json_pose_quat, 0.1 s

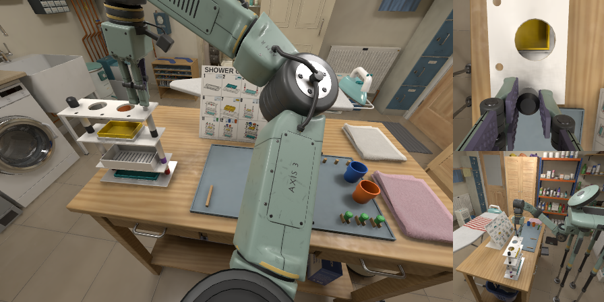R 617 276 303, 0 15 -99, 100 3 0, 20. Base. Head 8 42. Camera 239 12 493, 73 10 -68, 14 -99 0
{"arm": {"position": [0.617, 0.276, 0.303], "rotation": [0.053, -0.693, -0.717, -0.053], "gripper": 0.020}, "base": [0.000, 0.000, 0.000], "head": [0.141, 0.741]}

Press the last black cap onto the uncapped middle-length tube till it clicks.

{"arm": {"position": [0.617, 0.276, 0.296], "gripper": 0.011}, "head": [0.142, 0.741]}
